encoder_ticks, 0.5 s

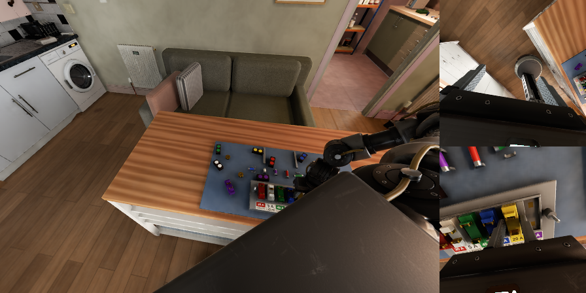R joints 63 87 -119 123 -40 -28 -29, 205 -494 52, 0 0 -100, -62 -79 0, 32. L joints -20 147 26 93 -79 51 122, 463 432 568, 0 0 -100, 0 -100 0, 110. Torso joints 870. Base. Head -29 50. Camera 118 -37 742, 57 -31 -76, -48 -88 0
2763,3039,700,3446,1596,1733,1717,32,1815,3717,2349,3103,1151,2629,3440,110,870,0,0,2048,1723,2615

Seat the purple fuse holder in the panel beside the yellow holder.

2837,3106,805,3563,1393,1760,1798,40,1814,3717,2348,3101,1151,2629,3439,110,870,0,0,2048,1723,2615
